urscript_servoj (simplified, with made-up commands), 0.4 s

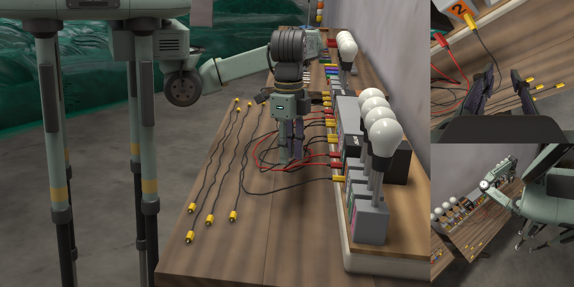R joints 10 108 74 111 -108 -97 -75, 390 -418 147, 6 -6 -100, -77 -64 0, 34. Torso joints 591. Base. Camera -55 -1389 588, 25 90 -37, 97 -26 2
servoj([0.1788, 1.8784, 1.2868, 1.9358, -1.8793, -1.6920, -1.3039])
rq_move(182)
set_torso([0.591])
set_base([0.000, 0.000, 0.0000])

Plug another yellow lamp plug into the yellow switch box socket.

servoj([0.2454, 1.8392, 1.2792, 2.0118, -1.8833, -1.6856, -1.1357])
set_base([0.000, 0.000, 0.0002])
